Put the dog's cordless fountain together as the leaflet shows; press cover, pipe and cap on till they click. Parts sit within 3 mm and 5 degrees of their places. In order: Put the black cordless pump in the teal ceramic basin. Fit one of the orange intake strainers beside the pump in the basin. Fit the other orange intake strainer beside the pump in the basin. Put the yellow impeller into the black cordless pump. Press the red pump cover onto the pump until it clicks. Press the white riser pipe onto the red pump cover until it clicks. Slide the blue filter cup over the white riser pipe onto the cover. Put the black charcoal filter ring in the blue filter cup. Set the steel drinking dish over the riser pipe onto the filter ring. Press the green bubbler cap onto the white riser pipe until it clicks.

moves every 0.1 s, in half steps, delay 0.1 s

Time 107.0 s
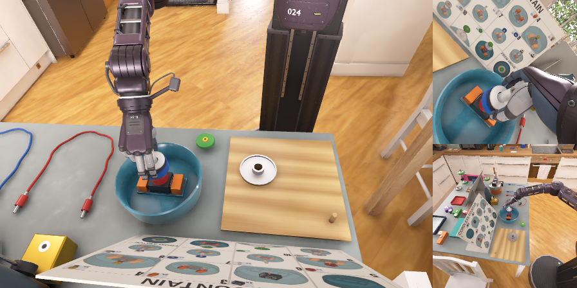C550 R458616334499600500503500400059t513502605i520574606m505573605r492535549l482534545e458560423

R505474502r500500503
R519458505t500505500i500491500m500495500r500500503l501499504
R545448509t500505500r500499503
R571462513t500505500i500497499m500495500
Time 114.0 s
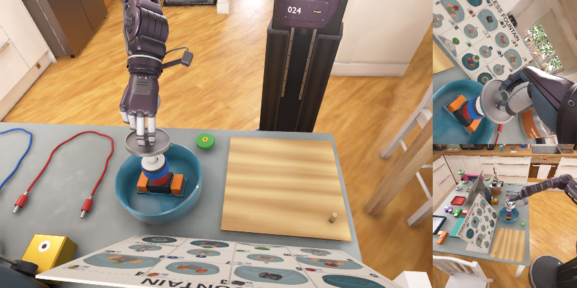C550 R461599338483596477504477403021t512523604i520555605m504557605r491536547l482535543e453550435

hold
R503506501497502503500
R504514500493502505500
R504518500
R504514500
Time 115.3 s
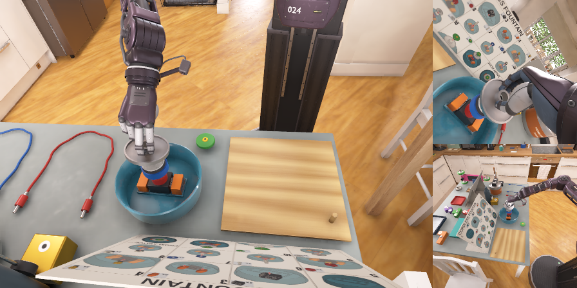C550 R459603336486597482503483402021t512523604i520555605m504557605r491536547l482535543e455550431

R504502498522498484500t503526489
hold
hold
R503496503500502500500
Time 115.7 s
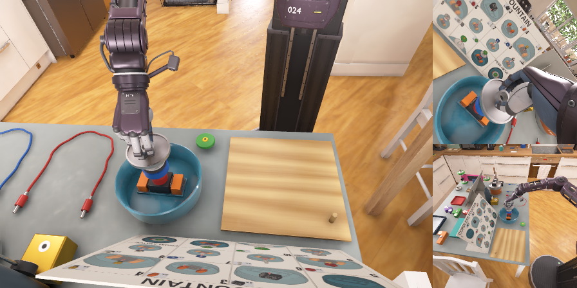C550 R459604336497600498502498400021t512523604i520555605m504557605r491536547l482535543e458551426

R503498501
hold
hold
hold
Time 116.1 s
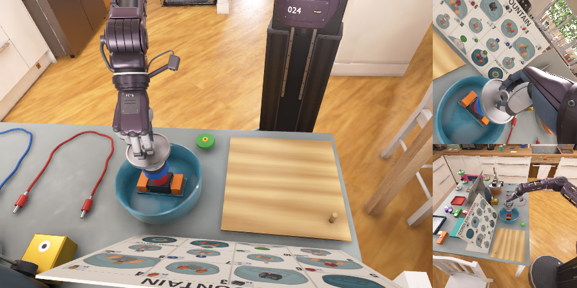C550 R459604336498600498502498400021t512523604i520555605m504557605r491536547l482535543e458551426

hold
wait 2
R503508503
R503520503
R503532503
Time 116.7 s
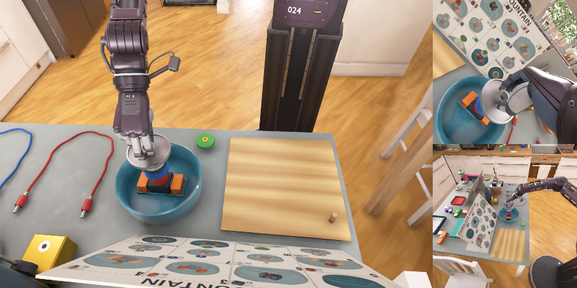C550 R459605336498600498502498400021t512523604i520555605m504557605r491536547l482535543e458551426

R503534501e501510493
R503526501
R503514501t502520494i498490497m500488495
Rt501507498i499497499m500496498
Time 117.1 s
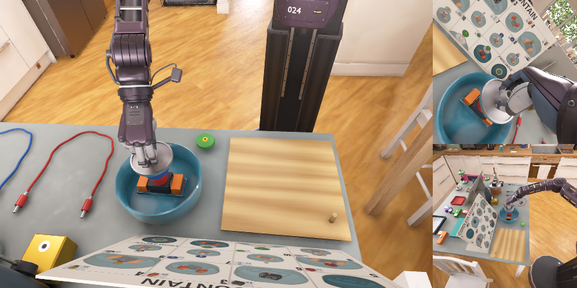C550 R459611336498600498502498400021t512523604i520555605m504557605r491536547l482535543e458553425

Rt500499500i500501500m500501500
R503496501t500497500i500503500m500503500
Rt500496500i500505500m500505500
Rt500493500i500508500m501507500r500498502l500499503
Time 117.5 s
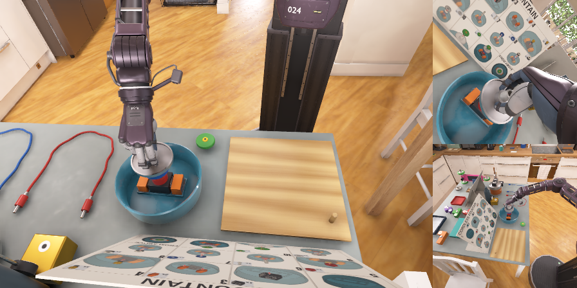C550 R459612336498600498502498400026t513519604i520557605m504560605r491536547l482535543e458554425

Rt500495500i500506500m501504500r500498503
Rr500499506l501498505
R503490501r500499505l500500503
R503476503l500500502
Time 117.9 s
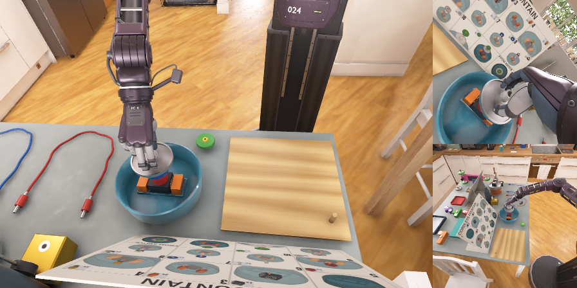C550 R459611336498600498502498400037t512514604i520564605m505565605r491534552l482533547e458554425

R505452507r500500502l500500501
R510428513t500501500r500500502l500500501
R525432533t500488500i500512500m500512500
R547460558502498499500l501500501e481468552
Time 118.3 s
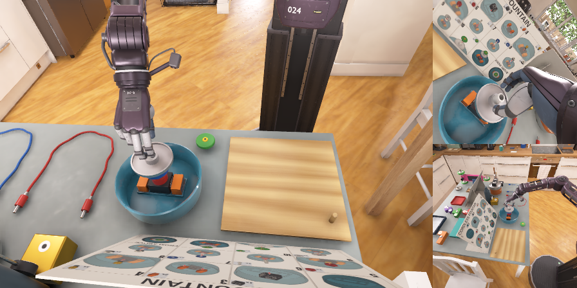C550 R460601337497600497501497400038t513514604i520565605m505565605r491534555l481534549e457550427

R561498581t500490500e475480563
R566526587503500497500e476492560
R564546584503500497500e478508551
R562558578i500501500l500499501e481516543
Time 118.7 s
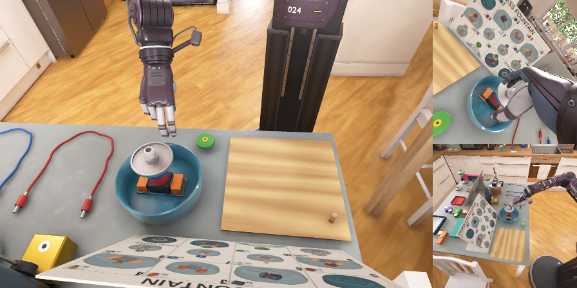C550 R471602352498600498502498400061t512502604i520576605m505576605r491534556l482533549e453545438

R556572570503498497500
R547584560e482550525
R538594547
R524594531
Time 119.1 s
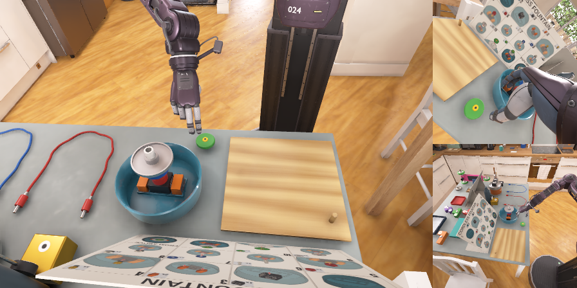C550 R481616365500600499503499400062t512502604i520577605m505576605r491534556l482532550e450551445

R516584517
R508562508
R505538502
hold
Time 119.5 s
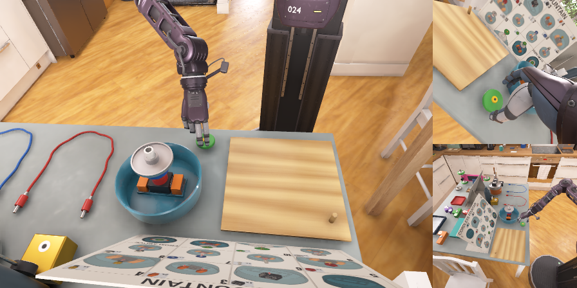C550 R484632368500600500503500400062t512502604i520577605m505576605r491534556l482532550e449560444

R503502501
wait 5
R500500500
hold
hold
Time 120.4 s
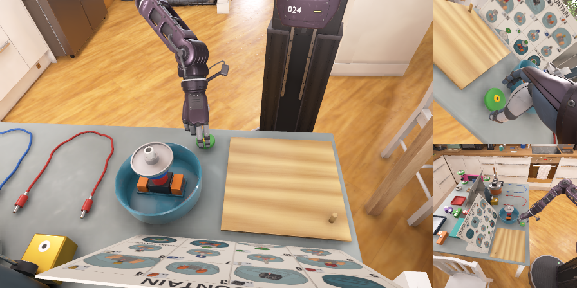C550 R484633368500600500503500400062t512502604i520577605m505576605r491534556l482532550e449562443

hold
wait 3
R504510500
R506520499t500506500i500495500m500495500
R506528498
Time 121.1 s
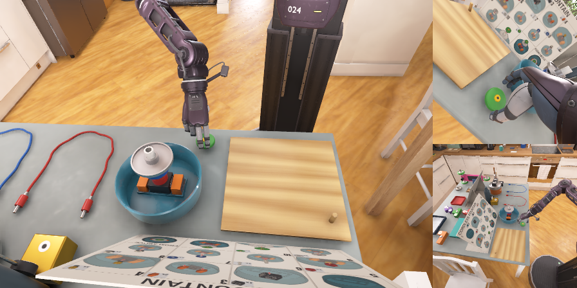C550 R484634368500600500503500400061t512502604i520576605m505576605r491534556l482532550e449562443

R504526498t500506500i500495500m500495500
R503518501500502500500t500506500i500495500m500495500
Ri500495500m500495500
Rt500500501i500495500m500499500
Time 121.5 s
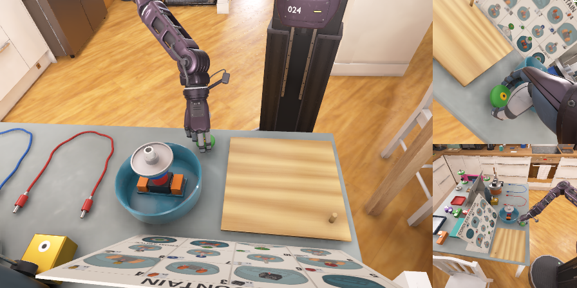C550 R484639368500600500502500400048t513509604i520570605m505570605r491534556l482532550e449565442

Rt500503500i500499500m500499500
Rt501511499i499497500m500496499r500500498l500501499
Rt501519497i499494499m500492498l501500498
Rt501520497i499491499m500491498r500500497l501500498
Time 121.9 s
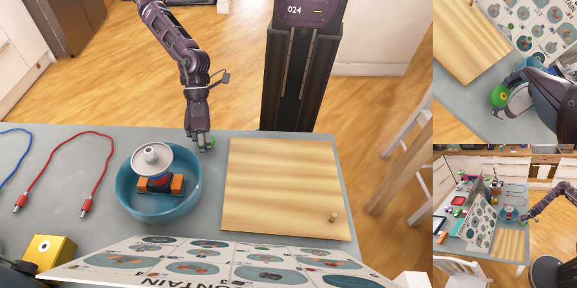C550 R484639368500600500502500400046t513510604i520569605m505570605r491534555l482533549e449565442

R502490499i499490499m500490498l501500498
R502476499r500500498l501500498
R497452493r500500498l500500498
R489430485m500490498r500500498l500500498e502454504
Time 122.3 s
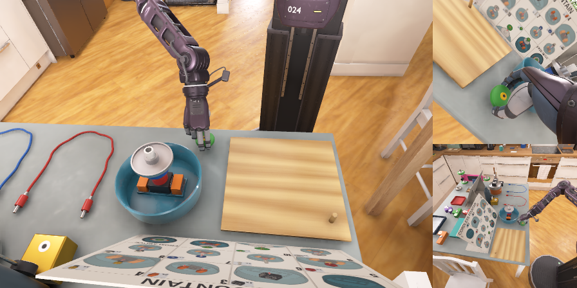C550 R484636368500600500502500400045t512511604i520568605m505569605r492533552l483533547e449564442

R482412473497500503500
R472406460492500508500t501519497r500500498l500500498
R464408450487500510500
R456414443483498512500
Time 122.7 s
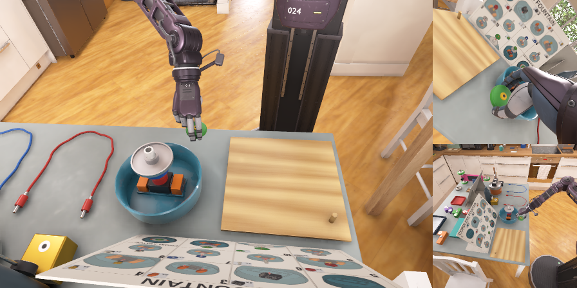C550 R479619362497600497502497400045t512511604i520568605m505569605r492533550l482533545e449555443

R454420437482498514500r500501498l500501499
R451424432480500515500e510472483
R452430434480500515500
R454438439481500512500
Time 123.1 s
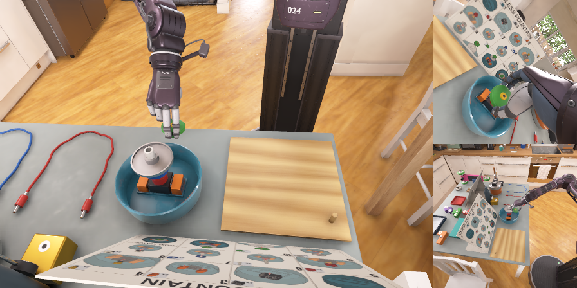C550 R469603349489598484503485401045t512511604i520568605m505569605r492534548l482534543e451550441

R461456449485500511500
R471478462
R483494477
R493500490
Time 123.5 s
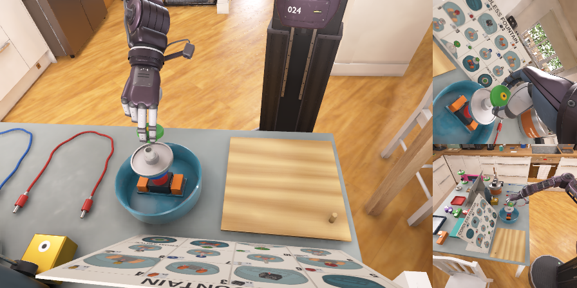C550 R461596339483596477505477403045t512511604i520568605m505569605r492534548l482534543e453548437

hold
hold
hold
hold
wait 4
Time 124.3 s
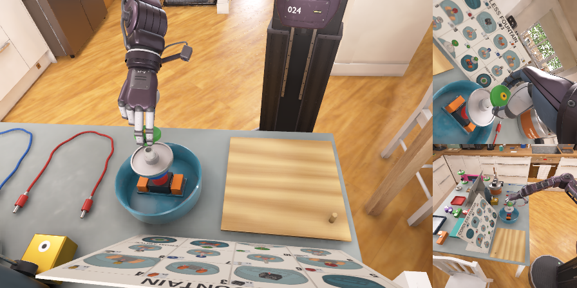C550 R461596338483596477505477403045t512511604i520568605m505569605r492534548l482534543e453548436

R503504501
R503510501
R503514501
R503512501499500498500
R503512501
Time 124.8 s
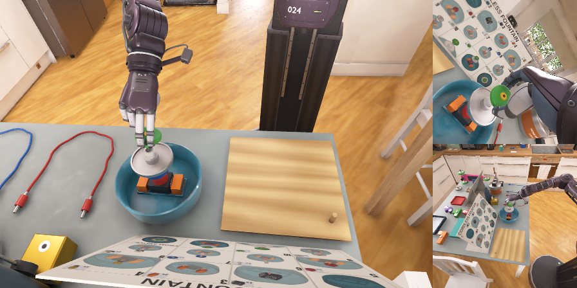C550 R461598338483596477504477403045t512511604i520568605m505569605r492534548l482534543e453549436

R503510501
R501506497
R498502494
R497500493
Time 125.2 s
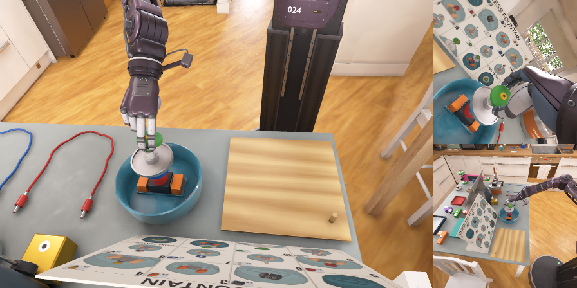C550 R461600338484596476504477403045t512511604i520568605m505569605r492534548l482534543e453550435

R498500494504500498500
R495500493514500492500
R494500492525502483500
R496502491534500477500
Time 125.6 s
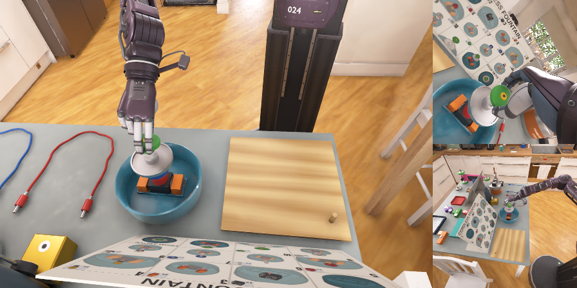C550 R459601337486597480504480402045t512511604i520568605m505569605r492534548l482534543e454550433

R499504492534500477500
R503504497522500484500
hold
R503498503
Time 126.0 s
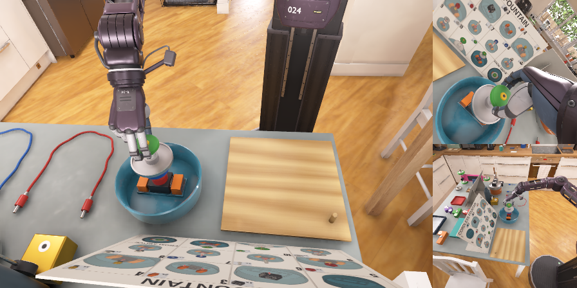C550 R459602335500600500502500400045t512511604i520568605m505569605r492534548l482534543e458551425

hold
hold
R503498501500500500500
R503498501
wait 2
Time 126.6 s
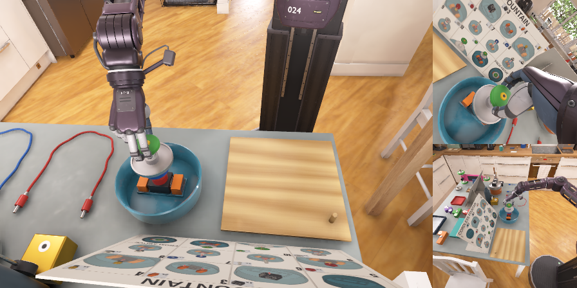C550 R459602336501600501502501400045t512511604i520568605m505569605r492534548l482534543e458551425

hold
hold
hold
hold
hold
hold
R503498503
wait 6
R503502503
R503508503
R503508503
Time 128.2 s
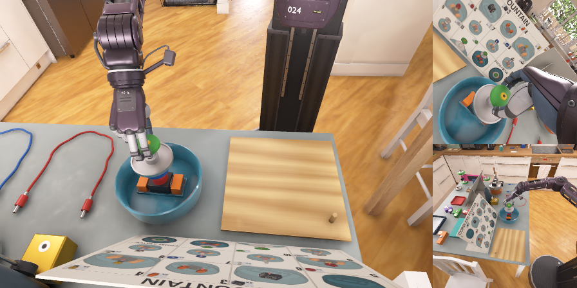C550 R459602336501600500502500400045t512511604i520568605m505569605r492534548l482534543e458551425

Rt501515498i500493499m500493499r500501500l500501500
Rt500505500i500498500m500497500
R503496501t500499500i500501500m500501500r500499500l500499500
R503494501t500497500i500503500m500503500r500499500l500499500
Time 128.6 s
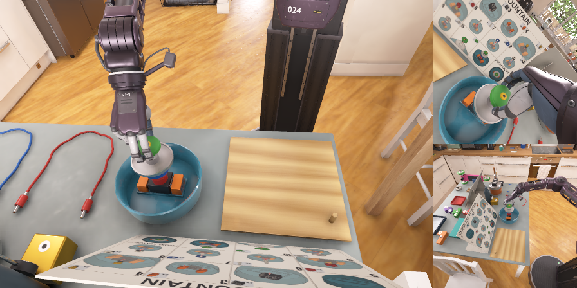C550 R459603336501600500502500400046t512510604i520569605m505570605r492535548l482535543e458551425

R503490501t500495500i500505500m500505500e502492499
R503484501t500494500i500506500m500506500r500500503l500500502e502490504
R503480501499500503500t500507500i500493500m500494500r500500508l501499507e502488504
R503484501t501512500i500488500m500488500e501492502
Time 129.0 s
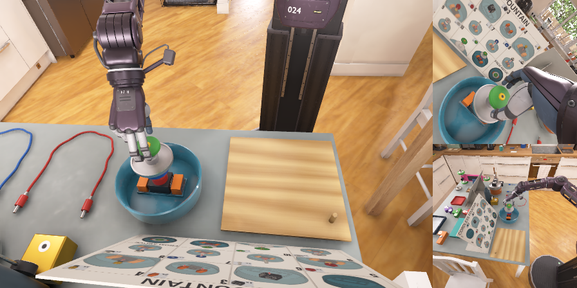C550 R459601336501600500502500400057t512505605i520574605m505575605r492534550l481534545e458550425

R503490501i500488500m500488500
R503494501t500510500i500493500m500488500
Rt500504499i499497499m500498499r500500499
Rt500502500i500496500m500496500r499500500
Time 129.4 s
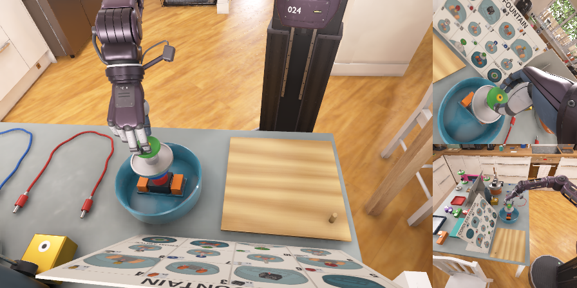C550 R459600336500600500502500400029t513519605i520560605m505560606r492534556l482533550e458549425

Rt500501500i500499500m500498500
Rt500507499i500496500m500494499r500500499l500500499
Rt500503500i500499500m500498500r501500500
Rt500499500l501500500
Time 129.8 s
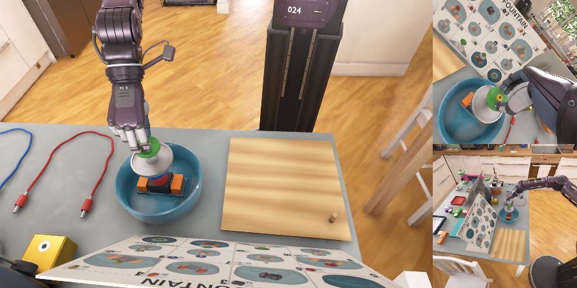C550 R459600336500600500502500400021t513523604i520557605m505556605r491534555l482533550e458549425

Rt500498500i500500501r500500501l500500501
R503502501t500499500
R503510503i500499500
R503516501
R503520501
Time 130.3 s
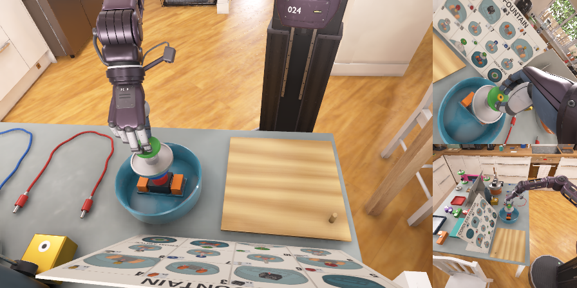C550 R459600336500600500502500400022t513522604i520557606m505556605r492534556l482533551e458549425

R502526504
R501532502
R501536502t500501501
R500538500t500501500i500499500
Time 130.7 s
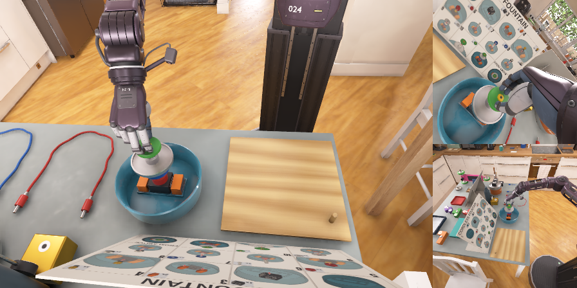C550 R459601336500600498502498400022t512521604i520556605m505556605r492534556l482533551e458550425

R500540500t501507499i499496499m500497499r500500498l500500498
Rt501514497i499492498m500493498l501500498
Rt502517495i499491497m500492497r500500497
Ri499491498l501500498
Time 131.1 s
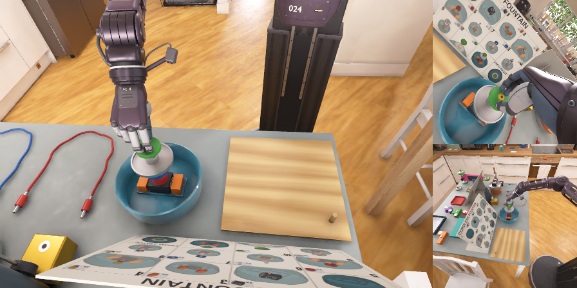C550 R460601337500600499502499400015t511525603i519554604m505552604r492534554l482533549e458550425

Rt502508499i500499500m500499500r500500498
Rt501500502i501504502m500503502r500500498l500500498
R498530494t501494503i501508503m500506503r500500498l500500498
R497516497t500491504m500507503r500500498
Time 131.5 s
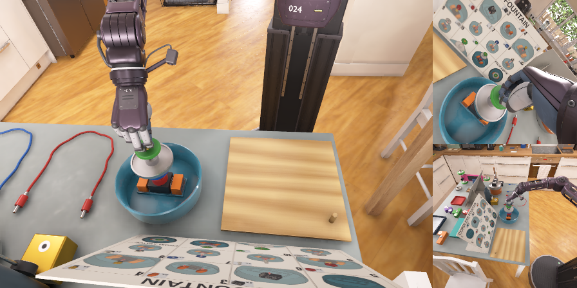C550 R460602336500600499502499400000t513536600i518545602m505547602r492533552l483533547e458551425

R498500496t500490504i501509503r500501499l500501499
R498496496t500490504i501509503m501507503
R502494499t499491502r500501501l500501501
R503494503t499494501
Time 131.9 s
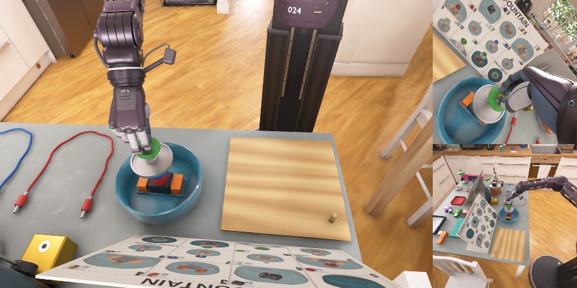C550 R459601336500600500502500400011t514530603i519553604m505553604r492534550l482534545e458550425

Rt499496501r500500502l500500502
Rt500496501i500502501m500502501r500499504l500499503
R503498501m500502500l500499503
Rt500498500
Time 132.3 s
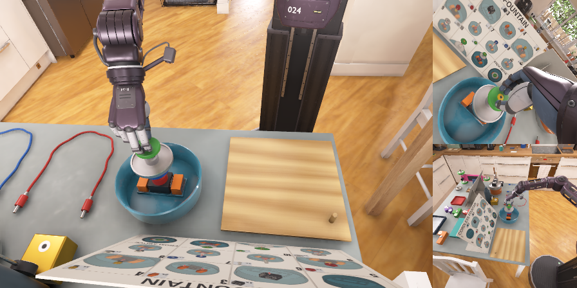C550 R459600336500600500502500400020t513523604i520556605m506556605r492534554l482533548e458550425

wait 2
R503484503t500489500i500511499m500511500
R502464506t500477500i500523499m500523500
R505440522t500470499i500530499m500530500e494470527
R509428542e487462545
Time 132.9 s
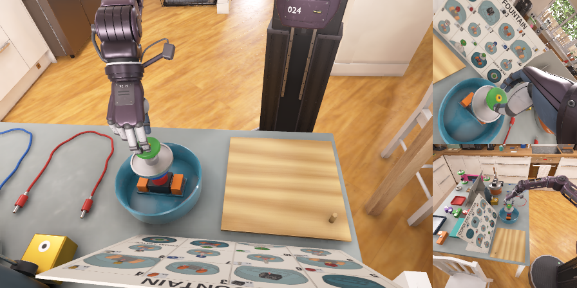C550 R459598336500600500502500400043t513512605i520567605m506568605r492533555l482533550e458549426

R514432568t500488498e477462569
R517448580e474474576
R515466572e477486569
R512478549e486494548
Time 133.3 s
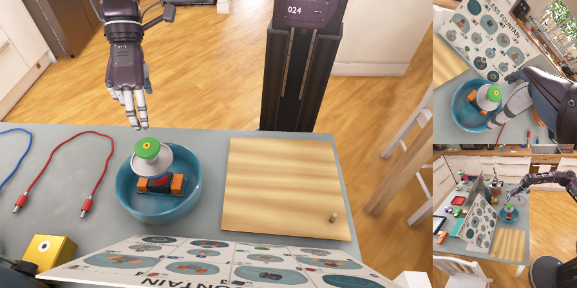C550 R461585347500600500502500400080t513490603i520589604m506589605r492533555l482533550e454542437

R508490525e493498525
hold
hold
hold
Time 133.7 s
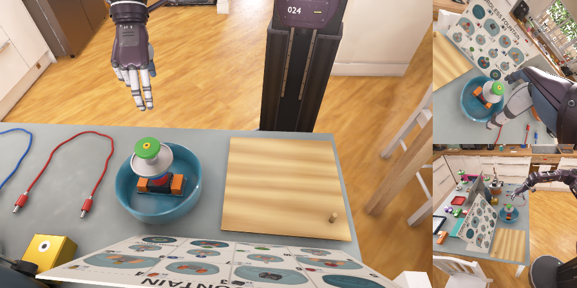C550 R462582354500600500502500400080t513490603i520589604m506589605r492533555l482533550e453541443

hold
R503498501
hold
hold
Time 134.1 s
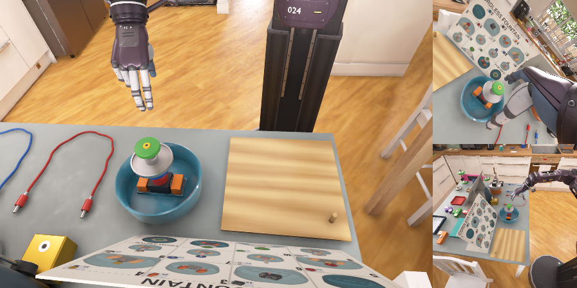C550 R462583354500600500502500400080t513490603i520589604m506589605r492533555l482533550e453541443

hold
hold
hold
hold
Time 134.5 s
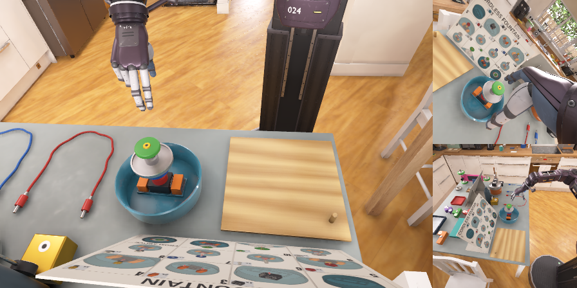C550 R462582354500600500502500400080t513490603i520589604m506589605r492533555l482533550e453541443

done
